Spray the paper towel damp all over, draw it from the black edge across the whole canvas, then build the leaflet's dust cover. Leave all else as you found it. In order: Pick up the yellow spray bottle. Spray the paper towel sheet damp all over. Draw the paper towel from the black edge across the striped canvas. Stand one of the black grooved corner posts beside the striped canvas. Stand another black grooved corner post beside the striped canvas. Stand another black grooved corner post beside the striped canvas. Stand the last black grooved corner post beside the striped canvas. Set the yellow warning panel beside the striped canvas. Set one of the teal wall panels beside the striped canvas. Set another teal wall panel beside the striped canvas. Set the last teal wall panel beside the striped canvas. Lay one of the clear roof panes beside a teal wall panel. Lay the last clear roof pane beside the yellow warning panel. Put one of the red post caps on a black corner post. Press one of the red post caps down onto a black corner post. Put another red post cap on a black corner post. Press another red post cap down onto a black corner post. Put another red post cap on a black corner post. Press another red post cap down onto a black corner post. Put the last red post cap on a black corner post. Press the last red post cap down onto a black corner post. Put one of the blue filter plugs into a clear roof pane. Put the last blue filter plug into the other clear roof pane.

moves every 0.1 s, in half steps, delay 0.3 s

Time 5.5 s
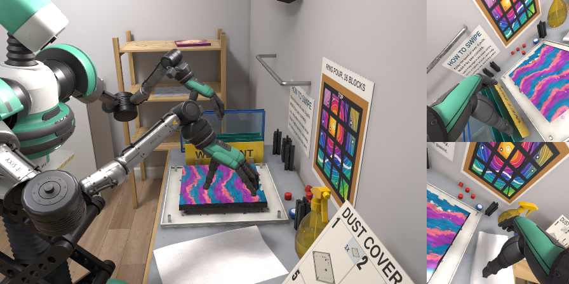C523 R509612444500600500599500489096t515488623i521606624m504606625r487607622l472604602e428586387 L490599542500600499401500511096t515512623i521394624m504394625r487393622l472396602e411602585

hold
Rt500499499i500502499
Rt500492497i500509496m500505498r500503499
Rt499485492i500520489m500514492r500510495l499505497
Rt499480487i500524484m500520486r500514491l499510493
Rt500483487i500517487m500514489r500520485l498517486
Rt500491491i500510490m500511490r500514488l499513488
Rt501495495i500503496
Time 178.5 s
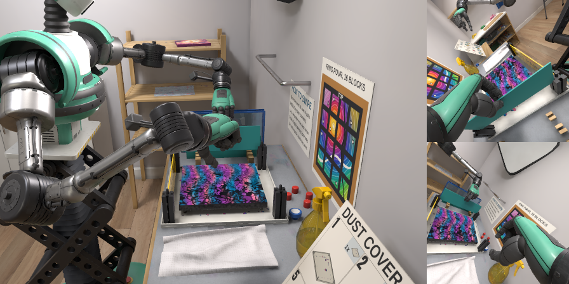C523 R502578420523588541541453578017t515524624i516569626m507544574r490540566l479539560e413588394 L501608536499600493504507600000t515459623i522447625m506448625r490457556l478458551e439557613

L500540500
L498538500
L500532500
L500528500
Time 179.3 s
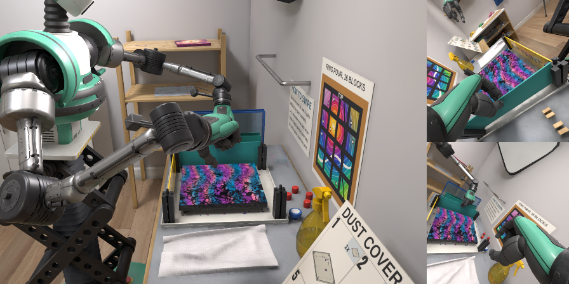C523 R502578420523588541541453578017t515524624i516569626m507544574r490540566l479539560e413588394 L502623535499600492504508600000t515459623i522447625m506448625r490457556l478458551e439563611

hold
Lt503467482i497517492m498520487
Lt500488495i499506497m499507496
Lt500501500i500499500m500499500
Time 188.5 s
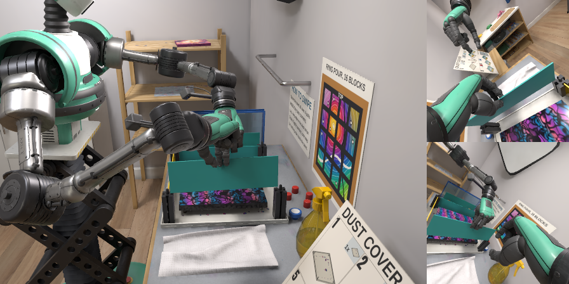C523 R502578420523588541541453578017t515524624i516569626m507544574r490540566l479539560e413588394 L502601458505600492499508600000t515458624i524446625m507447625r490458556l478458551e464556561

hold
L502496500506500499500
L502494500511500498500
L500494500511500498500
hold
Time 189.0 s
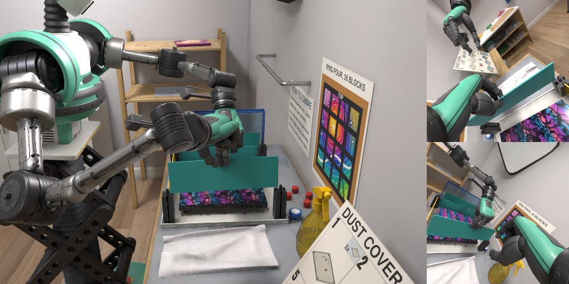C523 R502578420523588541541453578017t515524624i516569626m507544574r490540566l479539560e413588394 L503601459505600494499506600000t515458624i524446625m507447625r490458556l478458551e464555561

L500498500502502500500
hold
hold
hold
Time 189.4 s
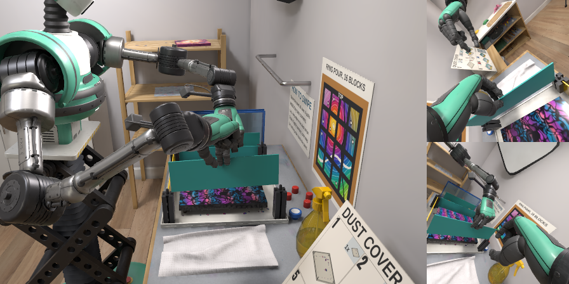C523 R502578420523588541541453578017t515524624i516569626m507544574r490540566l479539560e413588394 L503601459506600499499501600000t515458624i524446625m507447625r490458556l478458551e465553559

L498502500502500498500
L498506500
L498508500502500498500t508455469i494525486r500499500
L498510500
L498510500
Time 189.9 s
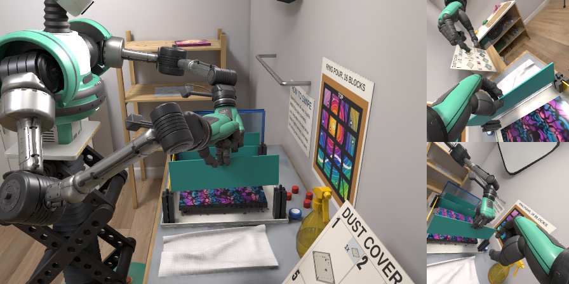C523 R502578420523588541541453578017t515524624i516569626m507544574r490540566l479539560e413588394 L503601459506600500500500600000t515458624i524446625m507447625r490458556l478458551e465553558

L498510500
L496508499
L494506501500500502500
L496506501501500504500
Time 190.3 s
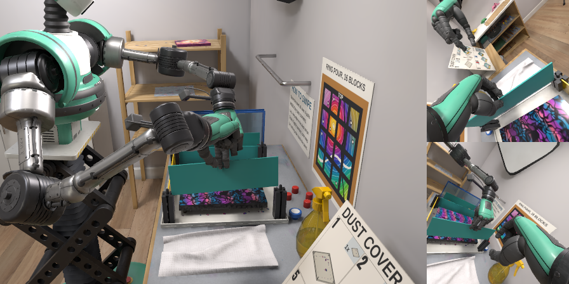C523 R502578420523588541541453578017t515524624i516569626m507544574r490540566l479539560e413588394 L502604458506600500500500600000t515458624i523446625m507447625r490457556l478458551e464554558

L502506500501500504500
L504508501499500504500
L504508501499500504500
L504508501499500504500
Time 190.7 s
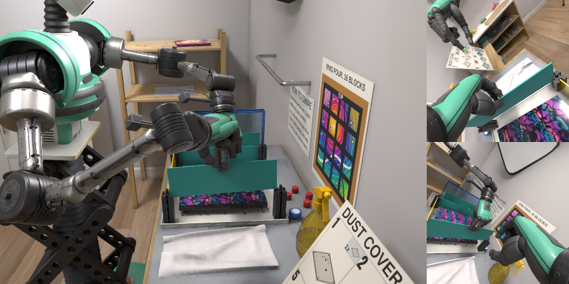C523 R502578420523588541541453578017t515524624i516569626m507544574r490540566l479539560e413588394 L502605459505600501500499600000t515458624i523446625m507447625r490457556l478458551e464555558

L504506501
L502506500
hold
L500502500
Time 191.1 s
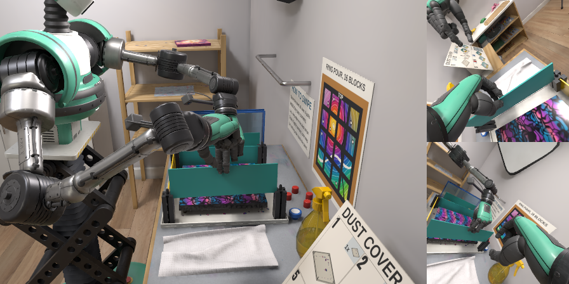C523 R502578420523588541541453578017t515524624i516569626m507544574r490540566l479539560e413588394 L503607458502600500500500600000t515458624i523446625m507447625r490457556l478458551e464557556

hold
hold
hold
L500516500
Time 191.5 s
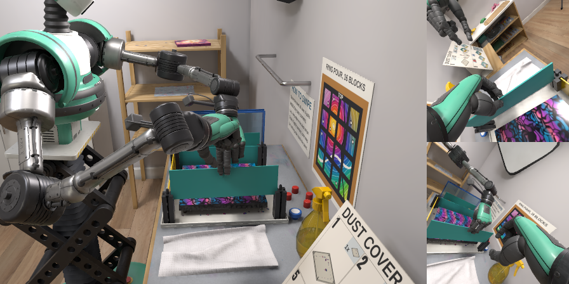C523 R502578420523588541541453578017t515524624i516569626m507544574r490540566l479539560e413588394 L503608458502600500500500600000t515458624i523446625m507447625r490457556l478458551e464557556

L500534502e499510496
L500544502500500502500
L502542502
L502540500
L500536500
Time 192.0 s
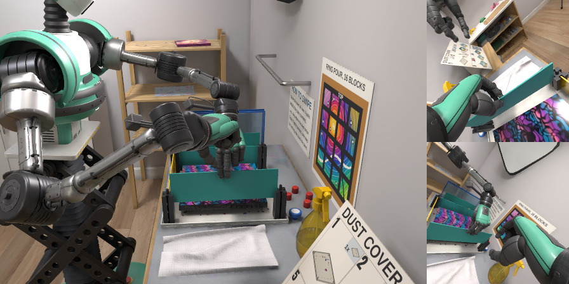C523 R502578420523588541541453578017t515524624i516569626m507544574r490540566l479539560e413588394 L503612458502600500500500600000t515458624i523446625m507447625r490457556l478458551e464558556

L500532502
L500530502
L500524500
L500520500
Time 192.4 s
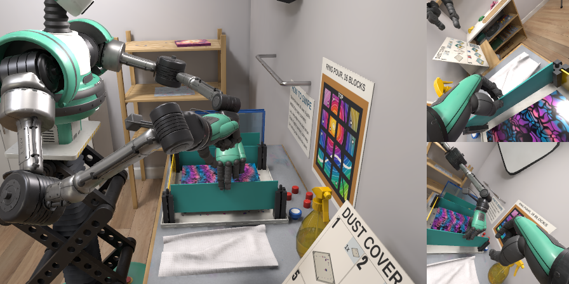C523 R502578420523588541541453578017t515524624i516569626m507544574r490540566l479539560e413588394 L503620458501600500500500600000t515458624i523446625m507447625r490457556l478458551e462562554

L500512500
Lt508456470
hold
L500498502
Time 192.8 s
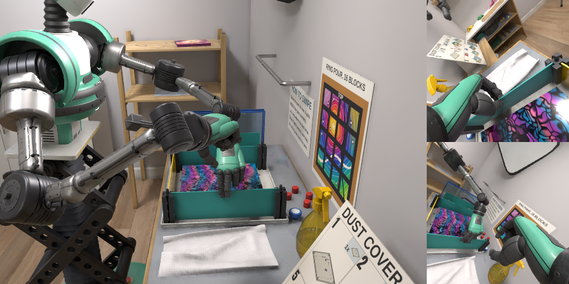C523 R502578420523588541541453578017t515524624i516569626m507544574r490540566l479539560e413588394 L503626458501600500500500600000t515458624i523446625m507447625r490457556l478458551e461566553

Lt505465480i496520490m498519489
Lt501487495i499507497m499507497
Lt500501500i500499500m500499500
Lt500501500i500499500
Lt500501500i500498500m500499500
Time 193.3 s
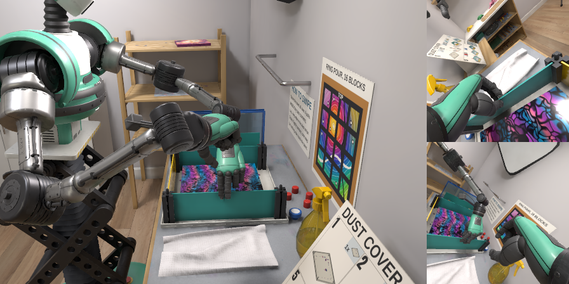C523 R502578420523588541541453578017t515524624i516569626m507544574r490540566l479539560e413588394 L503626458501600500500500600000t514458624i523446625m506446625r490457556l478458551e461566553

Lt500502499m500498499
Lt500507499i500495499m500495499r500501501l500501501
Lt500508500i500494500m500493499r500500503l500500503
Lm500496500r500501504l500501504
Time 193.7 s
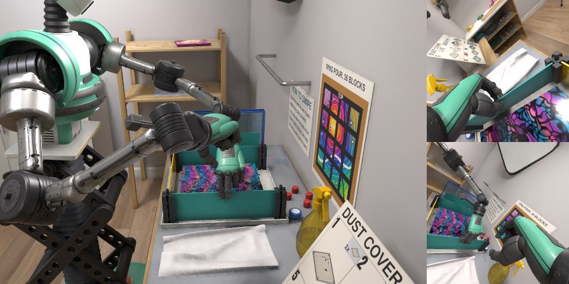C523 R502578420523588541541453578017t515524624i516569626m507544574r490540566l479539560e413588394 L503626458501600500500500600002t514461624i523443625m506444625r490457556l478458551e461565553

Lt501502501i500499501r500503504l501503504
Li500501500r500503504l501502505
Lr500502504
Lr500500502
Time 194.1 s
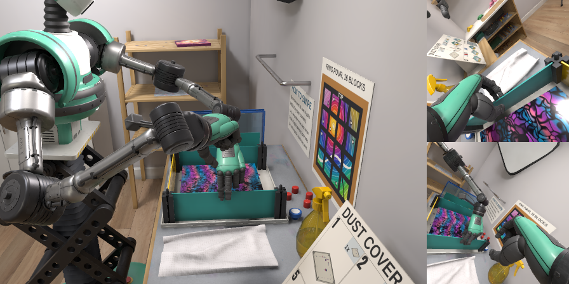C523 R502578420523588541541453578017t515524624i516569626m507544574r490540566l479539560e413588394 L503626459501600500500500600015t514468624i523438625m506438625r490458560l478459554e461565553

Lr500500502l500500502
hold
L498496500t500501500i500499500r500500502
L500470502r500499501
L500444510r500499501e511470518
L500438543504500501500e512464547
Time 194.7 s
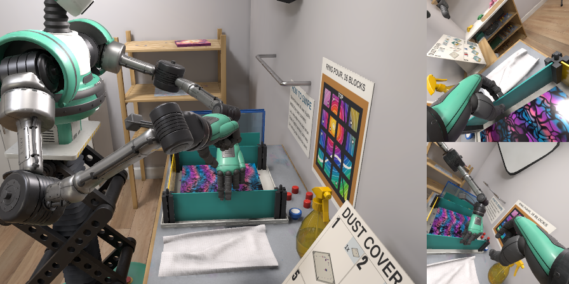C523 R502578420523588541541453578017t515524624i516569626m507544574r490540566l479539560e413588394 L503626458501600500500500600014t515468624i523439625m506438625r490461565l478461559e461565553

L501448582508500501500e507468572
L502460608510500502500e500474589
L503466618510500502500e493476592
L500472620512500502500e486478589
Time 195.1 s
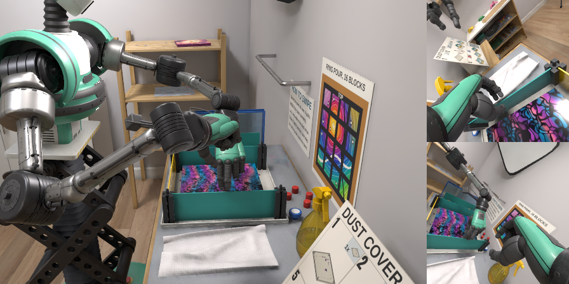C523 R502578420523588541541453578017t515524624i516569626m507544574r490540566l479539560e413588394 L503616464501600502500498600015t515469624i523438625m506438625r490460566l478461560e463559563

L500474620512500502500e480478584
L502476620514500503500e475478579
L502480622514500503500e472480574
L502484622514498503500e466482573
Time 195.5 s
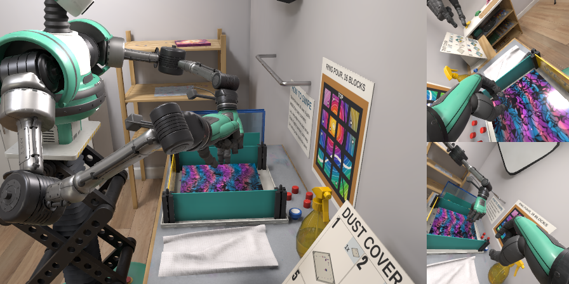C523 R502578420523588541541453578017t515524624i516569626m507544574r490540566l479539560e413589394 L504610486501600508500492600015t515469624i523438625m506438625r490460566l478461560e462555577

L501490624512498502500e465486567
L501496624512500502500e462488562
L501500624514500503500e461490556
L504504623514500503500e460492550
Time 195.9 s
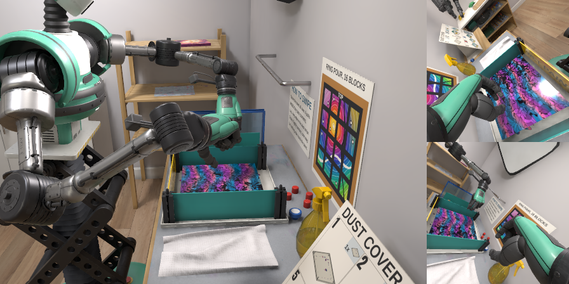C523 R502578420523588541541453578017t515524624i516569626m507544574r490540566l479539560e413588394 L505606511501599517499483599015t515469624i523438625m506438625r490460566l478461560e456551594

L502508622512500502500e461494546
L502510622512500500500e459492543
L502514620514500501500
L504520613512498500500
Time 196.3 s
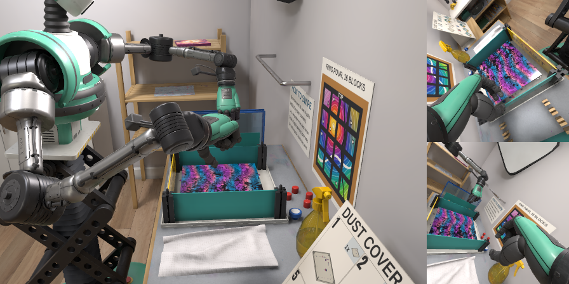C523 R502578420523588541541453578017t515524624i516569626m507544574r490540566l479539560e413588394 L506606541500596526499474596015t515469624i523438625m506438625r490460566l478461560e445549608

L500532598510498502500
L501538563508500501500
L501540527
L501528504
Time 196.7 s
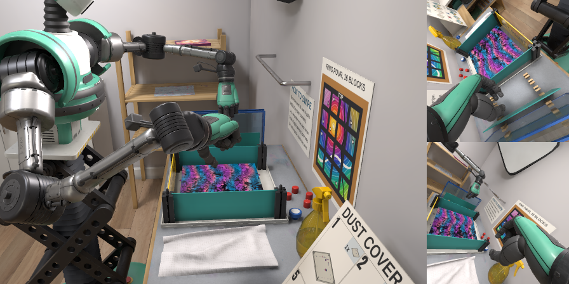C523 R502578420523588541541453578017t515524624i516569626m507544574r490540566l479539560e413588394 L507610565500594534498466594015t515469624i523438625m506438625r490460566l478461560e438549615

L500516500
L500508500
hold
hold
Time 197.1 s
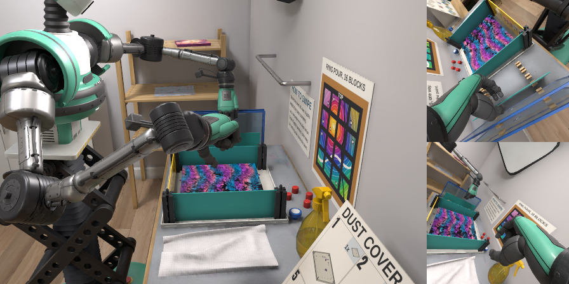C523 R502578420523588541541453578017t515524624i516569626m507544574r490540566l479539560e413588394 L507616571499593536499464593015t515469624i523438625m506438625r490460566l478461560e437551615

hold
L500518500
L500536500
L500544500498500500500e505510495
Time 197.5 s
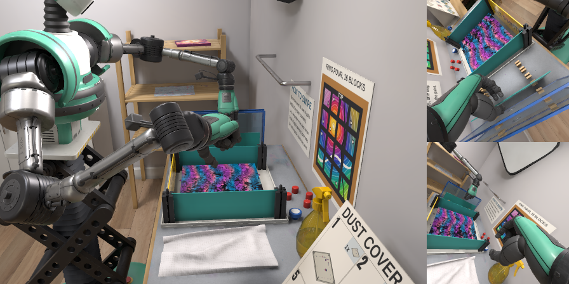C523 R502578420523588541541453578017t515524624i516569626m507544574r490540566l479539560e413588394 L507617571499593537499463593015t515469624i523438625m506438625r490460566l478461560e437551615

L500540502
L500532502
L500526500
L500514500
